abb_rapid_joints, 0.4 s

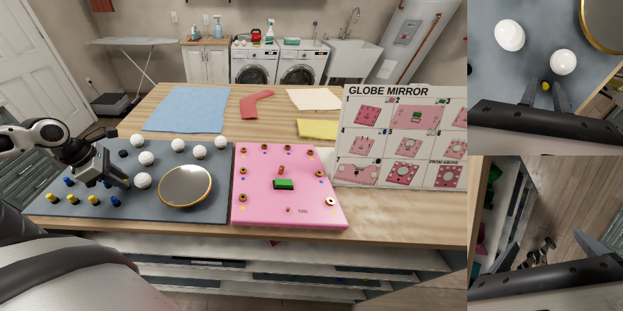R joints 124 110 -119 137 -103 95 -122, 273 -402 1016, 15 -8 -98, -50 -87 0, 110. L joints 87 120 -106 117 97 -58 -43, 251 480 943, 28 -20 -94, -57 -82 0, 30. Torso joints 472. Base. Head 28 43. Camera 113 39 1350, 65 34 -68, 47 -88 0
T_ROB_R: MoveAbsJ [123.8,109.7,-118.6,137.3,-103.3,95.2,-121.5], vmax, fine, tool0;
T_ROB_R: g_MoveTo 110.0;
T_ROB_L: MoveAbsJ [87.5,119.7,-106.2,116.6,96.9,-57.8,-43.1], vmax, fine, tool0;
T_ROB_L: g_MoveTo 29.8;
Set_torso [471.9];
Set_base [0.0,0.0,0.0];
Set_head [28.0,42.9];

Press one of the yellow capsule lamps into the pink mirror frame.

T_ROB_L: MoveAbsJ [87.4,119.9,-106.5,116.8,96.5,-57.0,-43.1], vmax, fine, tool0;
T_ROB_L: g_MoveTo 0.0;
Set_base [-0.1,0.0,0.0];
